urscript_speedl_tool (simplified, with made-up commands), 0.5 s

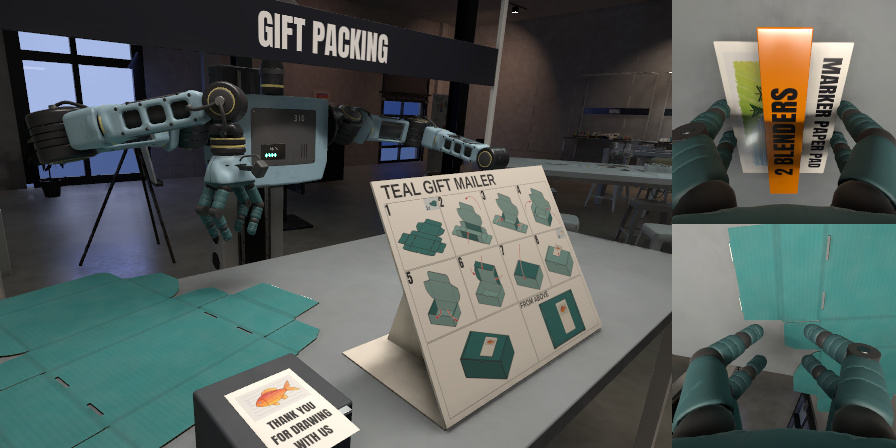R -181 213 736, 3 100 -4, -60 -1 -80, 39, tips 19 -28 131, 19 27 131, -19 27 131, -19 -27 131. L 447 335 1191, 0 100 0, -78 0 -63, 101, tips 19 58 131, 19 -59 131, -19 -59 131, -19 58 132. Base. Camera 349, 1 26 97, 100 -3 0

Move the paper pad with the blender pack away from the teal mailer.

right: speedl(in_tool([0.000, 0.001, 0.000, 0.00, 0.00, 0.00]), a=5)
right: rq_move(166)
right: set_thumb([0.000, 0.000, 0.000])
right: set_index([0.000, 0.000, 0.000])
right: set_middle([0.000, 0.000, 0.000])
right: set_ring([0.000, 0.000, 0.000])
left: speedl(in_tool([0.000, 0.000, 0.000, 0.00, 0.00, 0.00]), a=5)
left: rq_move(0)
left: set_thumb([0.000, 0.024, -0.001])
left: set_index([0.000, -0.024, -0.003])
left: set_middle([0.000, -0.025, -0.003])
left: set_ring([0.000, 0.028, -0.003])
set_base([0.000, 0.000, 0.000])
